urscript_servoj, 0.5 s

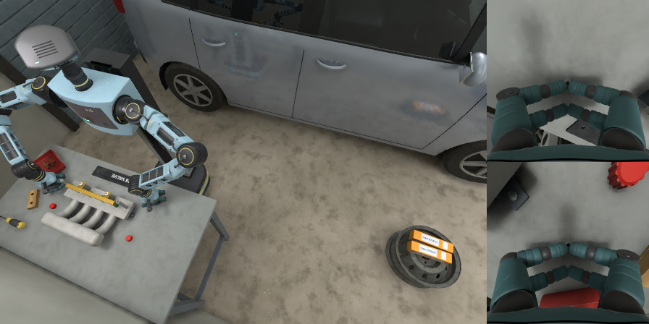R joints 80 65 -113 111 -107 62 -91, 396 -283 824, 0 0 -100, 79 -62 0, 0, tips 19 -7 109, 19 9 109, -19 6 108, -19 -6 108. L joints 65 75 -104 130 -122 66 10, 302 260 822, 0 0 -100, 60 -80 0, 1, tips 19 8 108, 19 -9 109, -19 -6 108, -19 6 108. Torso joints 741. Base. Camera 501 870 1950, -42 -21 -88, -33 94 -6
servoj([1.3997, 1.1313, -1.9725, 1.9342, -1.8625, 1.0834, -1.5884]) # right
rq_move(254) # right
set_thumb([0.019, -0.007, 0.109]) # right
set_index([0.019, 0.009, 0.109]) # right
set_middle([-0.019, 0.006, 0.108]) # right
set_ring([-0.019, -0.006, 0.108]) # right
servoj([1.1294, 1.3023, -1.8215, 2.2714, -2.1348, 1.1519, 0.1743]) # left
rq_move(254) # left
set_thumb([0.019, 0.008, 0.108]) # left
set_index([0.019, -0.009, 0.109]) # left
set_middle([-0.019, -0.006, 0.108]) # left
set_ring([-0.019, 0.006, 0.108]) # left
set_torso([0.741])
set_base([0.000, 0.000, 0.0000])

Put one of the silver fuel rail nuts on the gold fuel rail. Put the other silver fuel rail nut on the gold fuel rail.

servoj([1.6362, 1.2057, -1.8601, 2.1593, -1.6807, 1.3643, -1.2602]) # right
rq_move(255) # right
set_thumb([0.019, -0.006, 0.107]) # right
set_index([0.019, 0.004, 0.105]) # right
set_middle([-0.019, 0.004, 0.106]) # right
set_ring([-0.019, -0.004, 0.106]) # right
servoj([1.2689, 1.2410, -1.7009, 2.4033, -1.9498, 1.3653, 0.0718]) # left
rq_move(255) # left
set_thumb([0.019, 0.006, 0.107]) # left
set_index([0.019, -0.006, 0.107]) # left
set_middle([-0.019, -0.004, 0.106]) # left
set_ring([-0.019, 0.005, 0.107]) # left
